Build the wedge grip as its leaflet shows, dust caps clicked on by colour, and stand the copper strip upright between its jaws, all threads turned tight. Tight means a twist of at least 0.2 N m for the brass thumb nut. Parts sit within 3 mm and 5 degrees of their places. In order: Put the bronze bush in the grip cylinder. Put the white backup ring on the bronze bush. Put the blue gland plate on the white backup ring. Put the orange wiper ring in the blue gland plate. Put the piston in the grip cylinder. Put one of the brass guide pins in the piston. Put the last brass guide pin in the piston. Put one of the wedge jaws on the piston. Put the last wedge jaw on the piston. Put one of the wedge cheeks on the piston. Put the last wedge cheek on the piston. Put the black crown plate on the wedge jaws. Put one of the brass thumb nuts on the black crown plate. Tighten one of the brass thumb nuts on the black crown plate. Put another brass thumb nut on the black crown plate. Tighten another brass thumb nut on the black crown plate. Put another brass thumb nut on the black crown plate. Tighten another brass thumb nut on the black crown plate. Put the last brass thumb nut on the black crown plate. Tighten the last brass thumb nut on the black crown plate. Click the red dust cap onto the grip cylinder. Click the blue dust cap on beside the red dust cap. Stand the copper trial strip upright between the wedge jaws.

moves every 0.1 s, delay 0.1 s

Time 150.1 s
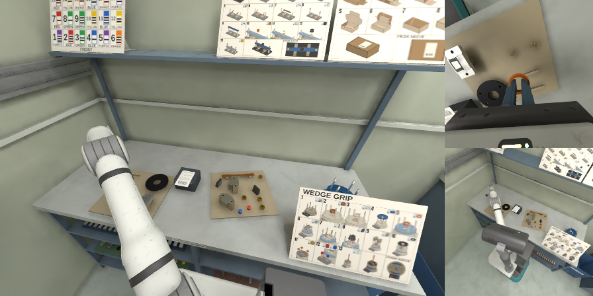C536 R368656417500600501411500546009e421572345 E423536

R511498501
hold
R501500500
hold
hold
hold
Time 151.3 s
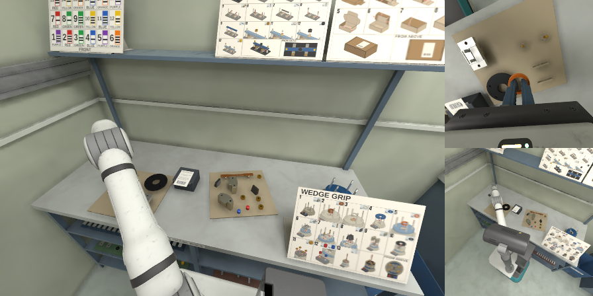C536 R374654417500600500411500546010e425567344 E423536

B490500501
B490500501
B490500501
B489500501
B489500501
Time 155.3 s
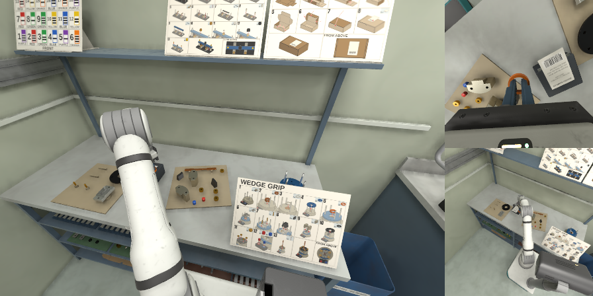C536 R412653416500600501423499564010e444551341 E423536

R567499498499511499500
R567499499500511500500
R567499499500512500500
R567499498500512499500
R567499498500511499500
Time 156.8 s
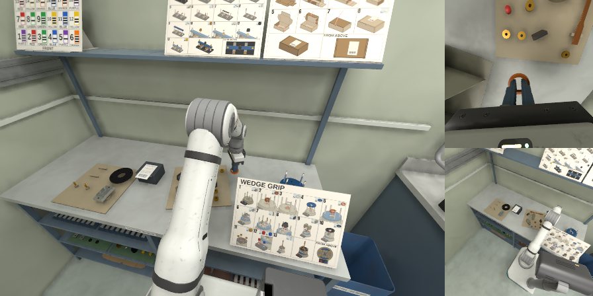C536 R521653414500600500479500598010e497547339 E423536

R567499498500512499500
R566499498500512499500
R566500499500512500500
R567500499500511500500
R567500499500511499500
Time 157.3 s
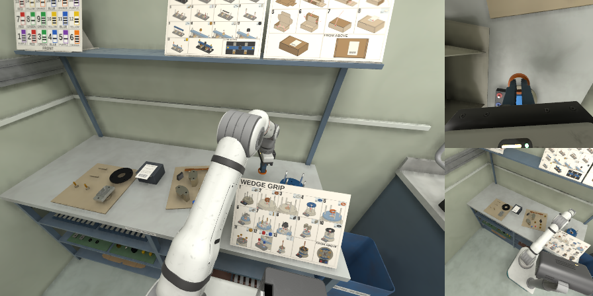C536 R552652413500600500498500600010e511555341 E423536

R566500498500511499500
R564500498500511499500
R557504499501510500500
R544512499501508500500
R527521499500505499500
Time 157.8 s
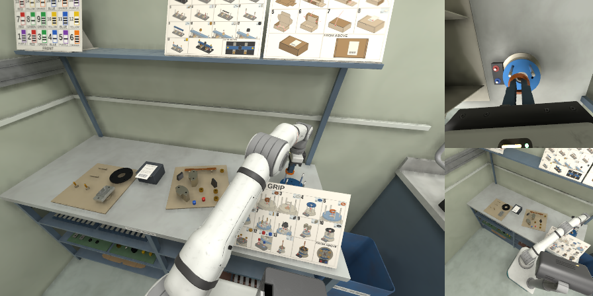C536 R588653413499600500519500598010e532576343 E423536

R512530500
R503535501
R500537500
R500533500
R499527500
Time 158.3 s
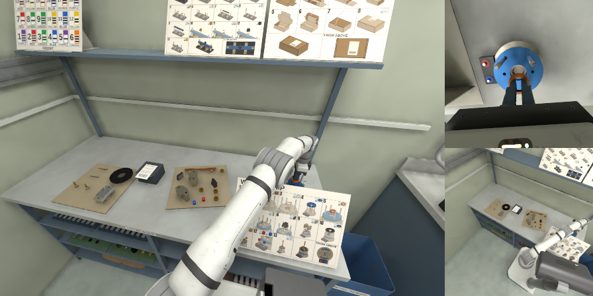C536 R594668413500600500522500598010e535585345 E423536

R499517500
R499508500
R500502500
hold
hold
R499502500
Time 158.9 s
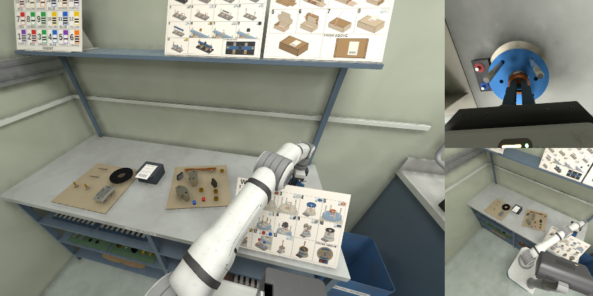C536 R593676412500600500522500598010e536588346 E423536

R498505499
R498506500
R499505500
R500504500
R500504499
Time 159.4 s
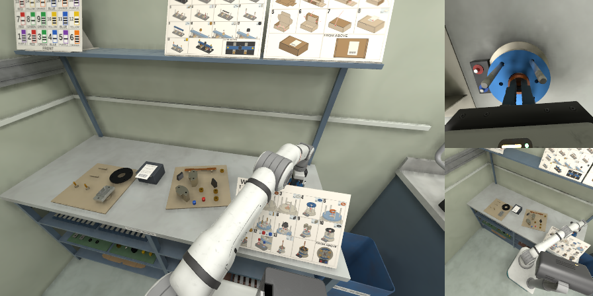C536 R593679412500600500522500598010e536589347 E423536

hold
R500501500
hold
hold
R500503500
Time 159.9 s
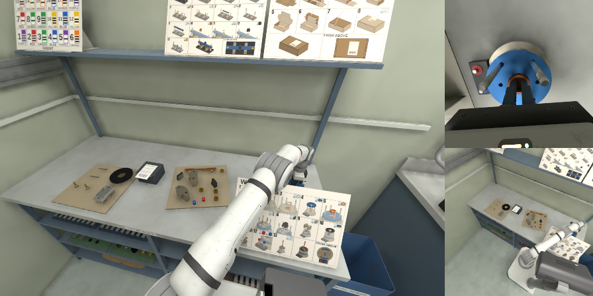C536 R593680412500600500522500598010e536589347 E423536

R500506500
R500505500
hold
hold
R500501500500500500495
R500501500500500500495
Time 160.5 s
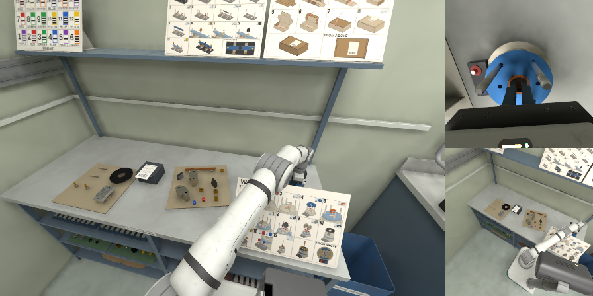C536 R593681412500600500522500598010e536590347 E423536

R500501500500500500495
hold
hold
hold
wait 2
R500492500
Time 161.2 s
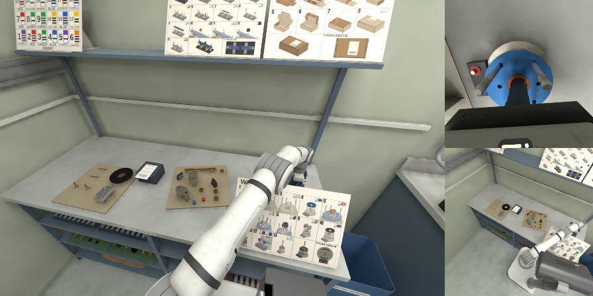C536 R593681412500600500522500598000e536591347 E423536

R500481500
R500463500
R499450500
R497439500
R490440500500500500540
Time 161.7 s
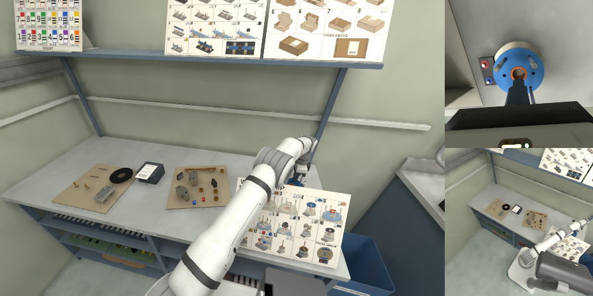C536 R593665412500600500522500598000e535584345 E423536

R470458499500500500540
R448481498500500500540
R435496498500500500540
R433501498500500500540
R433503498499500501540
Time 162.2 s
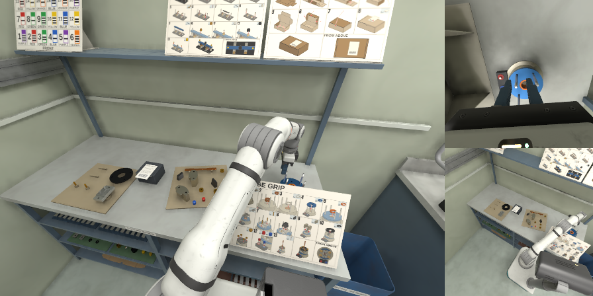C536 R571650412501600501522499598034e522562341 E423536

R433503498499500501540
R433504498500500501540
R433504497500500500540
R434503497500500500540
R434503498500500501532
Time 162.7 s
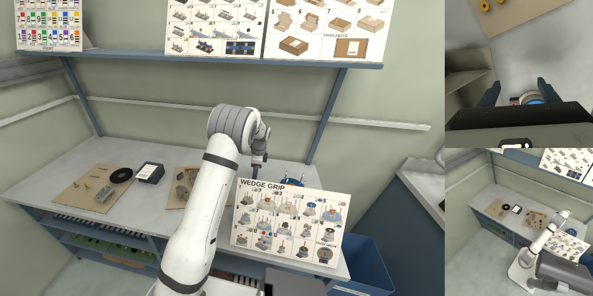C536 R536653410501600500522500598079e504548338 E423536

R434503498
R434504497
R433503497
R433504498
R434503498500500500500
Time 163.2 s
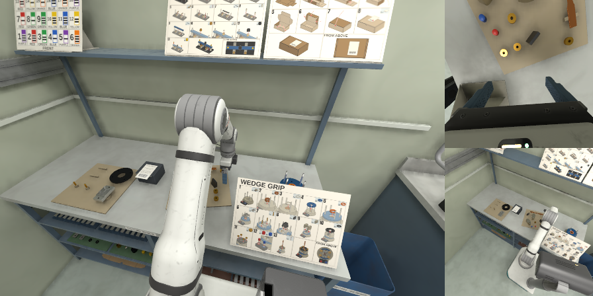C536 R501654409500600500522500598106e488542336 E423536

R434504498
R434503498
R434504498
R434504498
R433504498
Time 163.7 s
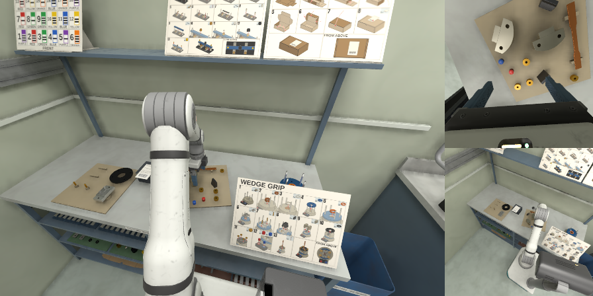C536 R466657408501600500522500598106e471540336 E423536

R433503498
R434504498
R434504497
R434504498
R434504497
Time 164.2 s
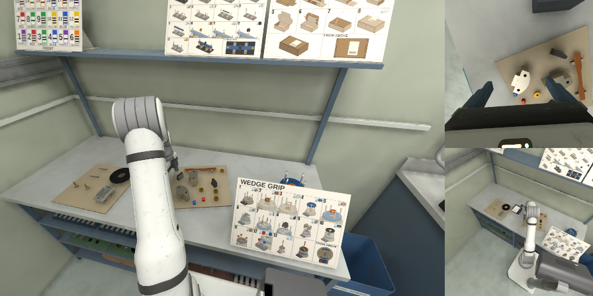C536 R431659406500600500522500598106e455543336 E423536

R434504498
R434504498
R434504498
R434504498
R433504497
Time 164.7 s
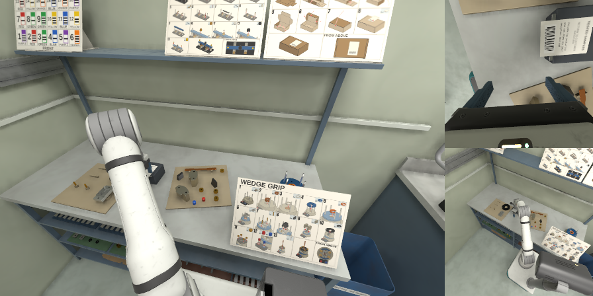C536 R393661405500600500522500598106e434553338 E423536

R434504497
R434504498
R434504498
R435505498
R441508498
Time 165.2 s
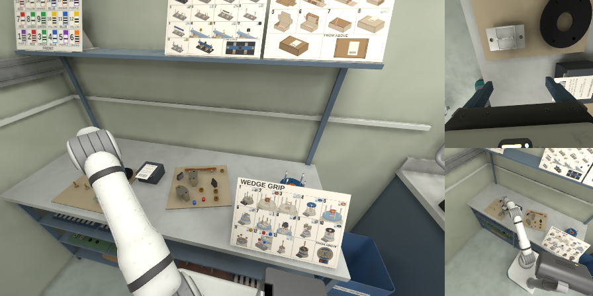C536 R361663404500600500522500598106e419566339 E423536

R451511498
R467513499
R482513500
R493508500
R499503500
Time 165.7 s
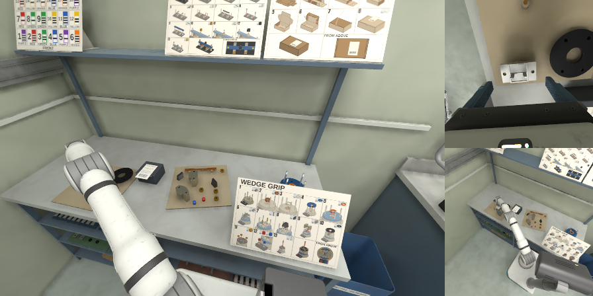C536 R342669403500600500522500598106e406586340 E423536

hold
hold
hold
hold
R499506500
R499513500
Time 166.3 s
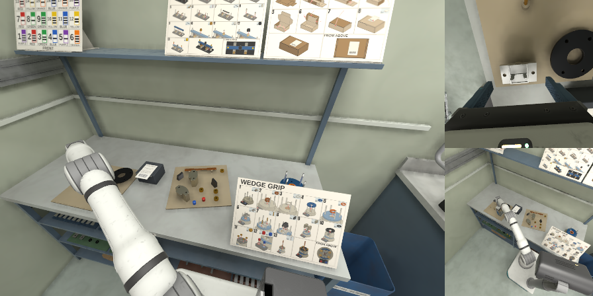C536 R342669403500600500522500598106e406586340 E423536

R499519500
R500519500
R500519500
R500519500
R500517500
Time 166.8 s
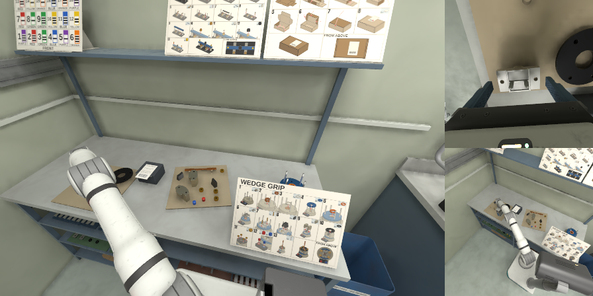C536 R342679403500600500522500598106e405591341 E423536

R500513500
R501508500
hold
hold
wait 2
R500500500500499500476
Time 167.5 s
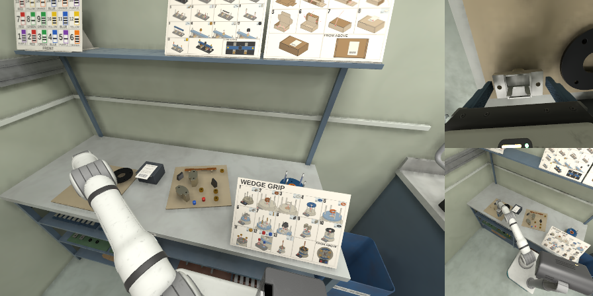C536 R342683403500600500522500598106e404594342 E423536

hold
hold
hold
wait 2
R500498500
R500491500
